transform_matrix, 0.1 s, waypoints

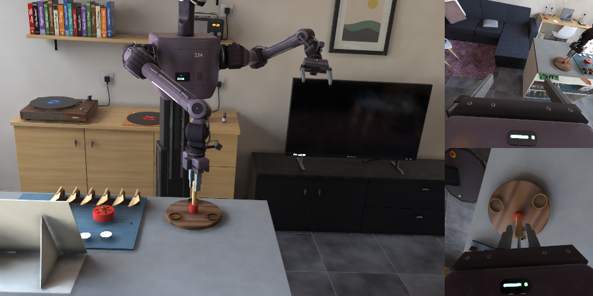R 592 -104 123, 0 0 -100, 97 23 0, 27. L 274 552 420, 79 -30 -53, -32 -95 5, 110. Base. Camera 2029 -567 855, -87 34 -36, 34 94 5
right matrix: -0.230 0.973 0.003 0.592 0.973 0.230 0.001 -0.104 0.000 0.003 -1.000 0.123; gripper: 0.027
left matrix: 0.516 -0.322 0.794 0.274 -0.128 -0.945 -0.301 0.552 0.847 0.054 -0.528 0.420; gripper: 0.110
base: 0.000 0.000 0.000

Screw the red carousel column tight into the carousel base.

right matrix: -0.222 0.975 -0.003 0.593 0.975 0.222 -0.005 -0.104 -0.004 -0.004 -1.000 0.122; gripper: 0.000
left matrix: 0.515 -0.322 0.794 0.274 -0.128 -0.945 -0.300 0.552 0.848 0.053 -0.528 0.420
